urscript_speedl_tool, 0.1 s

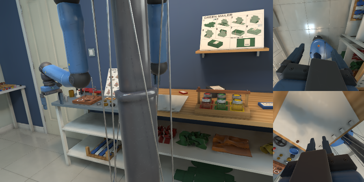R 132 321 1395, 1 100 0, 49 -1 -87, 27. L -530 339 1084, 0 100 0, 63 0 78, 94. Base. Camera 1284, -2 26 97, 100 7 0

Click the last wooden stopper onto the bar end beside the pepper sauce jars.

speedl(in_tool([-0.085, -0.189, 0.128, -0.04, -0.05, -0.11]), a=5) # right
rq_move(182) # right
speedl(in_tool([0.000, 0.000, 0.000, 0.00, 0.00, 0.00]), a=5) # left
rq_move(0) # left
set_base([0.000, 0.000, 0.00])
